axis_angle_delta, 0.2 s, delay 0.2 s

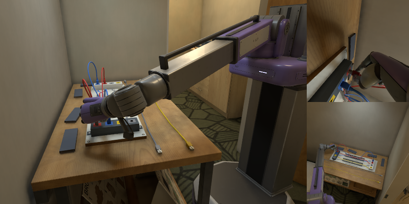R 853 58 59, -23 -85 -48, 97 -23 -6, 0, tips 14 41 121, 16 62 122, 7 32 70, -8 29 64, -17 31 56. Base. Camera 936 709 349, -38 -86 -35, -91 41 0

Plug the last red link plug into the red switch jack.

position: 0.0 0.2 0.0; rotation: 0.67 0.74 -0.02 0.1; thumb: 0.7 3.1 -1.9; index: 0.6 -3.4 -1.5; middle: 0.0 0.0 -0.1; ring: 0.0 -0.1 -0.2; little: 0.1 0.0 0.1
